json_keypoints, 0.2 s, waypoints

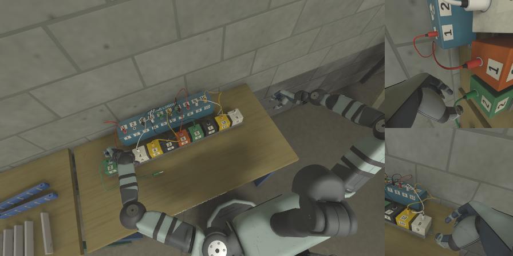R 511 -304 1066, 7 57 -82, 99 -13 -1, 16, tips 13 20 104, 12 59 105, 6 37 63, -8 34 55. L 624 558 937, 1 75 -66, -100 0 -1, 16, tips 13 -19 104, 13 -59 105, 5 -36 62, -8 -34 55. Base. Camera 119 223 1915, 45 -12 -89, -37 -93 -6
{"right": {"points": [503.0, -373.0, 1163.9, 493.4, -302.0, 1066.0, 528.7, -306.7, 1065.6], "thumb": [12.5, 19.6, 104.2], "index": [12.5, 58.9, 105.0], "middle": [5.6, 36.7, 62.6], "ring": [-8.0, 33.8, 55.1]}, "left": {"points": [623.4, 468.4, 1016.8, 606.3, 558.5, 937.3, 642.0, 558.5, 937.7], "thumb": [12.7, -19.4, 104.2], "index": [12.9, -59.3, 105.3], "middle": [5.0, -36.3, 62.5], "ring": [-8.2, -33.8, 55.2]}, "base": [0.0, 0.0, 0.000]}

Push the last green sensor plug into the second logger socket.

{"right": {"points": [503.0, -372.0, 1164.1, 493.0, -301.3, 1065.8, 529.5, -306.0, 1065.7], "thumb": [12.5, 19.2, 104.6], "index": [12.4, 59.2, 105.0], "middle": [5.6, 36.7, 62.7], "ring": [-7.9, 33.8, 55.2]}, "left": {"points": [610.7, 459.7, 1039.2, 593.4, 539.5, 949.4, 629.5, 539.2, 949.4], "thumb": [12.7, -18.7, 104.5], "index": [12.7, -59.6, 105.5], "middle": [5.0, -36.4, 62.8], "ring": [-8.2, -33.8, 55.3]}}
